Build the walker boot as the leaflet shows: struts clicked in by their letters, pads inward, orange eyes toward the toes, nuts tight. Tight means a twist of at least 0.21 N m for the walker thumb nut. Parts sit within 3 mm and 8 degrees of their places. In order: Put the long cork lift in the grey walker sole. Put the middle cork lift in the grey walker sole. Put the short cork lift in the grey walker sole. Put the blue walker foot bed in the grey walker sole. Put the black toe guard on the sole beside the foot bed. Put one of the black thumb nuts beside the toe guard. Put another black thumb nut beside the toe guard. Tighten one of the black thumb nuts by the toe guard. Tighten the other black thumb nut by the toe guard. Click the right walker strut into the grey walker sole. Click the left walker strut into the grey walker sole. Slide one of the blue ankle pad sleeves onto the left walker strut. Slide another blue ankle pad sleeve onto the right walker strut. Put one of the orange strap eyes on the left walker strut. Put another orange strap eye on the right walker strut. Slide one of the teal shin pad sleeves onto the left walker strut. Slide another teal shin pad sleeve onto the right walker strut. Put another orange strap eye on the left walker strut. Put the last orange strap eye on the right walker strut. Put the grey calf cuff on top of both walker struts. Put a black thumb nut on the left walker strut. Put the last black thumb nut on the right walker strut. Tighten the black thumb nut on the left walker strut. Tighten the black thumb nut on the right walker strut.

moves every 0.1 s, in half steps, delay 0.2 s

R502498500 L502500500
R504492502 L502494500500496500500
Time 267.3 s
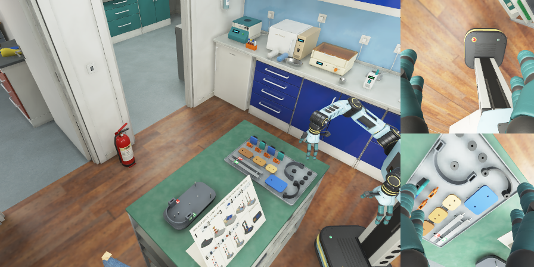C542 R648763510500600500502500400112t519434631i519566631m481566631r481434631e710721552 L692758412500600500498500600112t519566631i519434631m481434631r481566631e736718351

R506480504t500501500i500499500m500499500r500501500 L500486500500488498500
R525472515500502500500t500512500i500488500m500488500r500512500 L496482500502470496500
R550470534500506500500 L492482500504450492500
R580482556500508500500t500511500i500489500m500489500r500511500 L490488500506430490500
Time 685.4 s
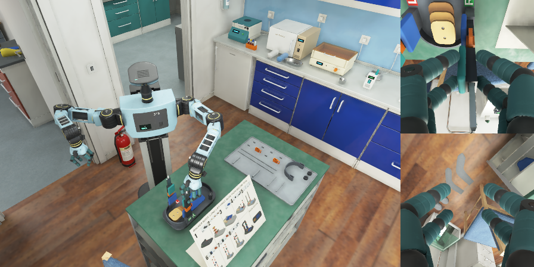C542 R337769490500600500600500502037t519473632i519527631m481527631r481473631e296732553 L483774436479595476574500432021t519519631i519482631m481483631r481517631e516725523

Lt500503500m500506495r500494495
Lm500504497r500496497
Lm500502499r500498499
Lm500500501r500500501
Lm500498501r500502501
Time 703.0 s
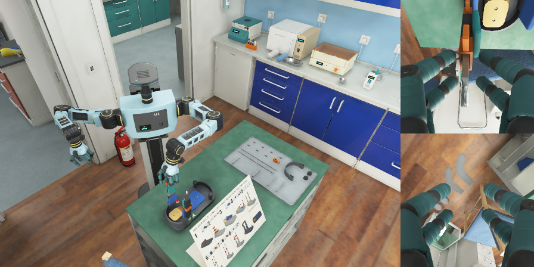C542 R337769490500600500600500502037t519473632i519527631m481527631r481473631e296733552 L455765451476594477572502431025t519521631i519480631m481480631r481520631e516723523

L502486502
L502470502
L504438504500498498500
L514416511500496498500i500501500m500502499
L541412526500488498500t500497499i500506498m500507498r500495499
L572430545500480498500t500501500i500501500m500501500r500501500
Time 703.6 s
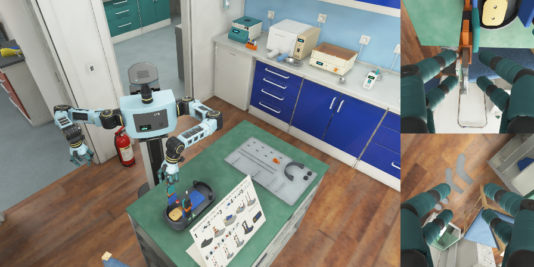C542 R337769490500600500600500502037t519473632i519527631m481527631r481473631e296733552 L455760451476594477573502431025t519521631i519480631m481480631r481520631e515719523

L601468561502472498500t500497500i500505499m500505499r500495499
L617502569504470498500t500502501i500498501m500498501r500501501
L621526572504468498500t500498500i500503499m500503499r500496499e582514584
L621540572506468498500t500500501i500497501m500497501r500502501e578520590
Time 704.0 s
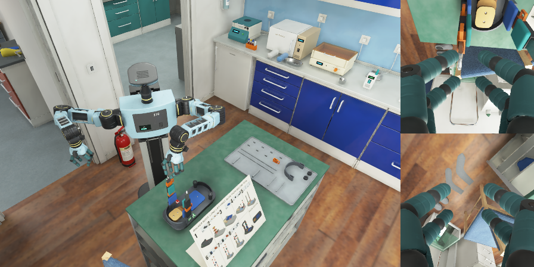C542 R337769490500600500600500502037t519473632i519527631m481527631r481473631e296733552 L464749456479595475579501438021t519520630i519482630m481483631r481519630e521716529

L619544572506466498500
L619546574506466498500
L621546574506466496500
L621546574506468496500
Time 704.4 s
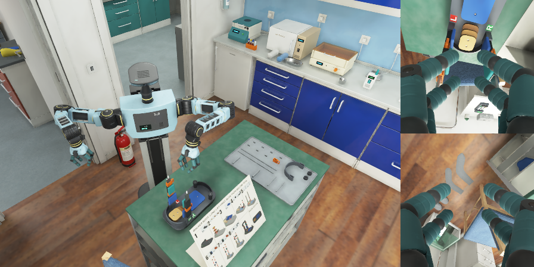C542 R337769490500600500600500502037t519473632i519527631m481527631r481473631e296733552 L486755469485595473590502456021t519519631i519482631m481482631r481518631e537721548

L621546572506468496500m500499500
L619546572506466498500
L619546572506466498500
L619546572506466498500
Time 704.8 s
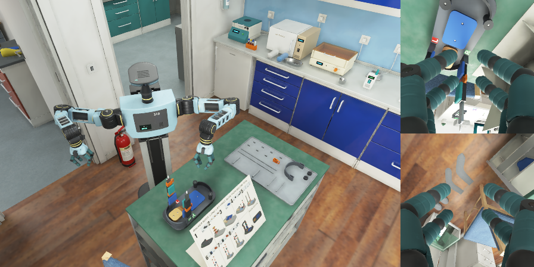C542 R337769490500600500600500502037t519473632i519527631m481527631r481473631e296733552 L506763480491596474596501473022t519519632i519481631m481481631r481519631e544727564

L619546572506466498500
L619546572506466498500
L619544572506466498500
L619544572506466498500
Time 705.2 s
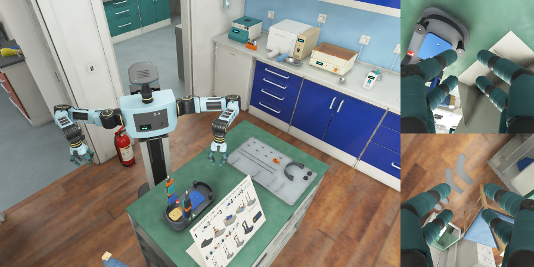C542 R337769490500600500600500502037t519473632i519527631m481527631r481473631e296733552 L525770492496597475600502492022t519519632i519481631m481481631r481519631e546733580

L619544572504466498500
L619544572504468498500
L619544572504468498500
L619544572506468498500e488520547
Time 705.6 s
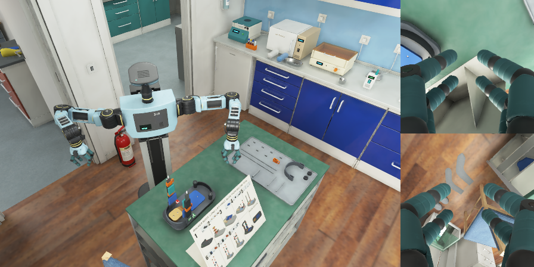C542 R337769490500600500600500502037t519473632i519527631m481527631r481473631e296733552 L544777503501597477599502511022t519519632i519481631m481481631r481519631e545737593

Re500500498 L619544572506466498500e486518539
L619544572506466500500e491514532
L619544570504466500500e491510524
L619546570504466500500
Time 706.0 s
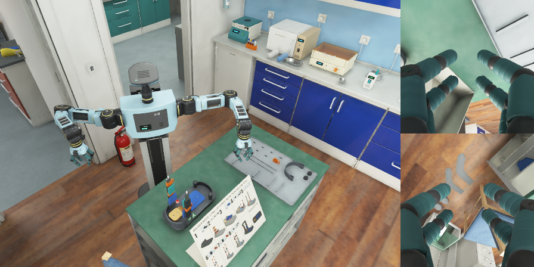C542 R337769490500600500600500502037t519473632i519527631m481527631r481473631e296733552 L564785515504598480596501529022t519519632i519481631m481481631r481519631e543740600

L617544569504466498500
L617542569504466498500
L617542569504466498500
L619544570504466500500
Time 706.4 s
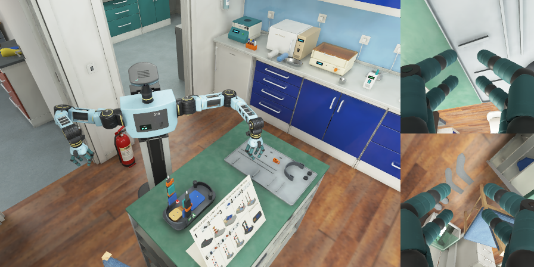C542 R337769490500600500600500502037t519473632i519527631m481527631r481473631e296733552 L581791524506598483590502544022t519519632i519481631m481481631r481519631e542740601

L619544570504466500500
L617548567504468500500
L603556559504472498500
L586564550504476498500
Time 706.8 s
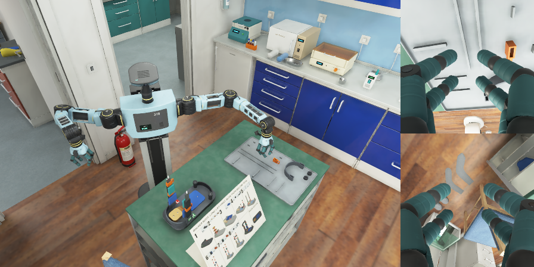C542 R337769490500600500600500502037t519473632i519527631m481527631r481473631e296733552 L603799537508599487578502562022t519519632i519481631m481481631r481519631e544739596

L557558533504484496500
L531546519502490496500
L512528507
L504512504
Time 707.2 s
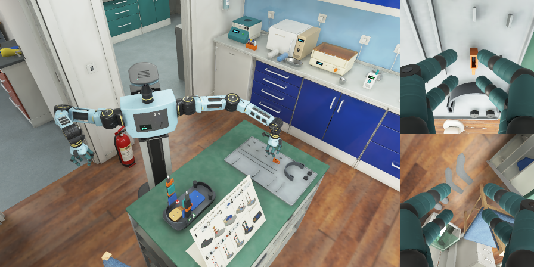C542 R337769490500600500600500502037t519473632i519527631m481527631r481473631e296733552 L615808545508599490570502571022t519519632i519481631m481481631r481519631e545739588

hold
hold
hold
hold
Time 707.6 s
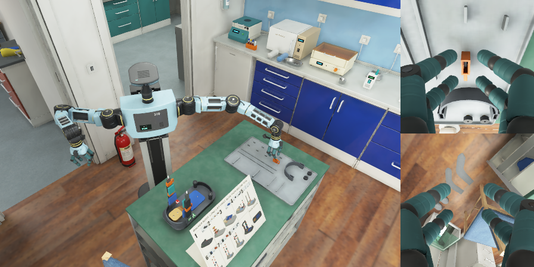C542 R337769490500600500600500502037t519473632i519527631m481527631r481473631e296733552 L617812546510599490569500572022t519519632i519481631m481481631r481519631e546740586

hold
L496498500
L494498498
hold
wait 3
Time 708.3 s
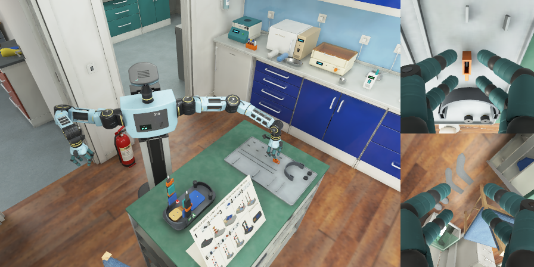C542 R337769490500600500600500502037t519473632i519527631m481527631r481473631e296733552 L617812545510599490569500572022t519519632i519481631m481481631r481519631e546740586

L498508502
L500518502
L500532502
L500542502
L500542502
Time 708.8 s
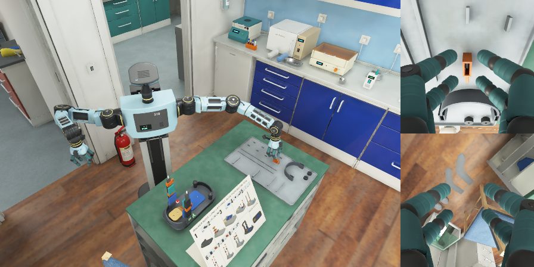C542 R337769490500600500600500502037t519473632i519527631m481527631r481473631e296733552 L617815545510599490569500572022t519519632i519481631m481481631r481519631e546741585

L500534502
L500520502
hold
hold
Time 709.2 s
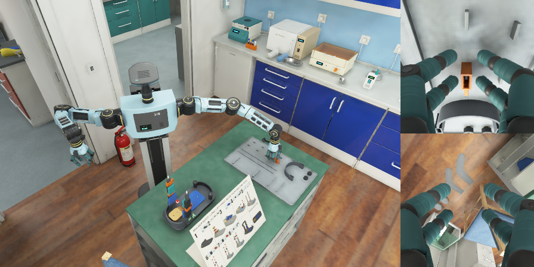C542 R337769490500600500600500502037t519473632i519527631m481527631r481473631e296733552 L617821545510599490569500572022t519519632i519481631m481481631r481519631e546742582

Lt500494500i500505500m500505500r500495500
hold
Lt500494500i500505500m500505500r500495500
Lt500494500i500505500m500506500r500495500
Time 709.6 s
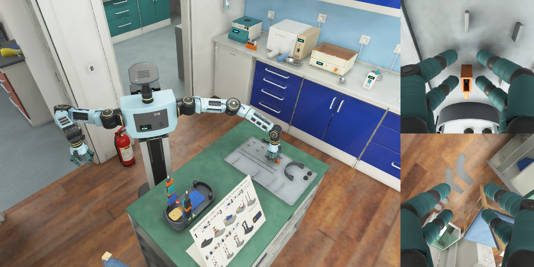C542 R337769490500600500600500502037t519473632i519527631m481527631r481473631e296733552 L617821545510599490569500572015t519515632i519483631m481483631r481516631e546743582

Lt500494500i500505500m500505500r500495500
Lt500494500i500505500m500501500r500499500
Lt500494500i500505500
Li500505500r500500499
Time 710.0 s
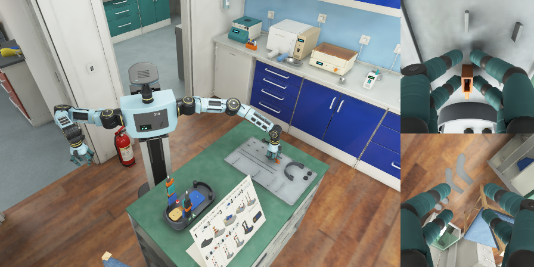C542 R337769490500600500600500502037t519473632i519527631m481527631r481473631e296733552 L617821545510599490569500572003t518508632i519489631m481486632r481514632e546743582

Lt500497499i500505500
L498488502t500497499i500503499m500505499r500496499
L498476502t500494497i500507496m500510496r500491497
L498456502t500496498i500505497m500507497r500493498
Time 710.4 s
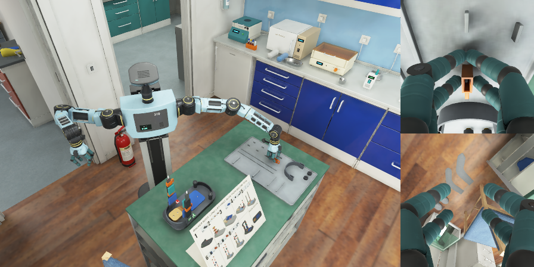C542 R337769490500600500600500502037t519473632i519527631m481527631r481473631e296733552 L617821545510599490569500572000t518505632i519492632m481486632r481514631e546742582

L498444500
L498444502m500506498
L498454502
L498472502
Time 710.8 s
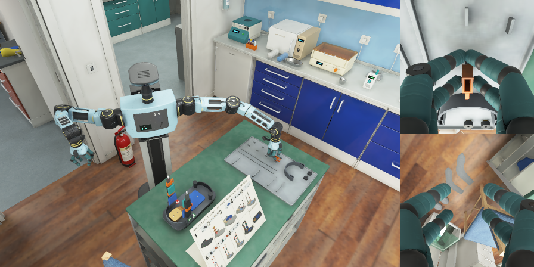C542 R337769490500600500600500502037t519473632i519527631m481527631r481473631e296733552 L617813545510599490569500572000t518504631i519492631m481487631r481513631e546740585

hold
L498494500i500504498
hold
hold
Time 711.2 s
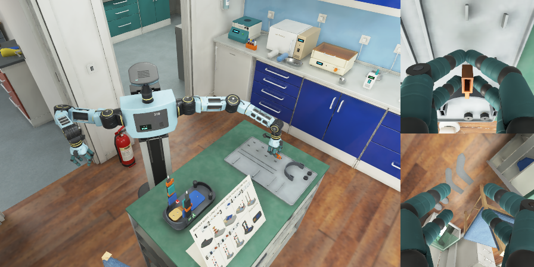C542 R337769490500600500600500502037t519473632i519527631m481527631r481473631e296733552 L617810545510599490569500572000t518504631i519492631m481487631r481513631e546740586

Lt500498499i500504498
L498492502500502500500
L496480500500504500500
L492462496500514500500
L483444487500532500500
L473434479500552500500
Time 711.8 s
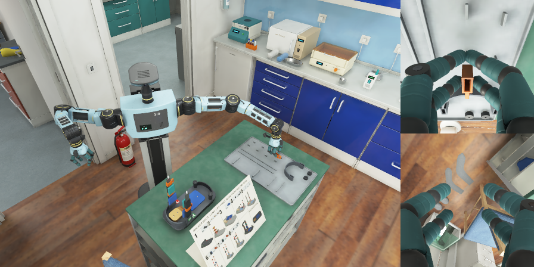C542 R337769490500600500600500502037t519473632i519527631m481527631r481473631e296733552 L617808545510599490570500571000t518504631i519492631m481487631r481513631e546740587

L465430472500570500500
L459436468500580500500
L458442466500584500500
L456446464500586500500
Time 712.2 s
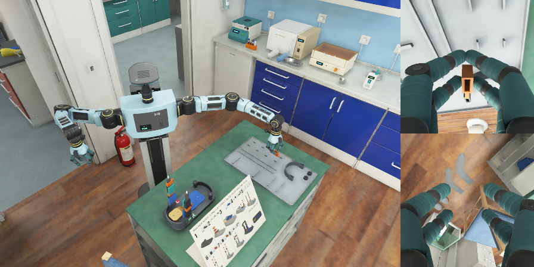C542 R337769490500600500600500502037t519473632i519527631m481527631r481473631e296733552 L612797541506599488590500543000t518504631i519492631m481487631r481513631e545738590

L458448464500588500500i500503499
L458448462498588500500
L458450462498588500500
L456450462500588500500i500503498
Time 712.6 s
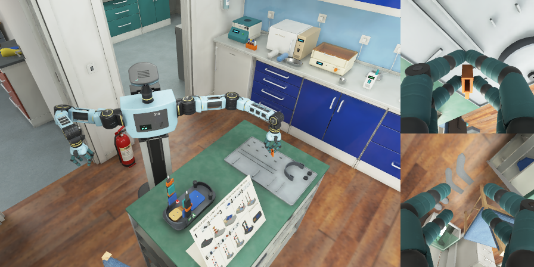C542 R337769490500600500600500502037t519473632i519527631m481527631r481473631e296733552 L605788535500599486600499495000t518504631i519491631m481487631r481513631e545737590

L456450464500588500500
L456450464500588500500
L456448464500588502500
L456448464500588502500
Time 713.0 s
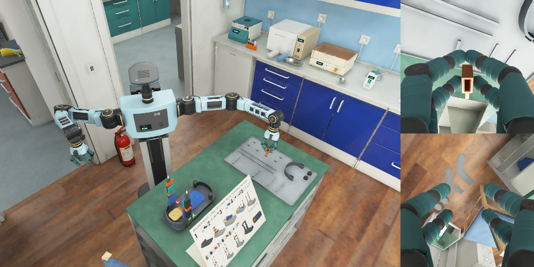C542 R337769490500600500600500502037t519473632i519527631m481527631r481473631e296733552 L599781529494599487588499453000t518504631i519491630m481487631r481513631e546736587

L456450464500588502500
L458450462500586500500
L458450462500586500500e498478458
L456448462500588500500e498476458
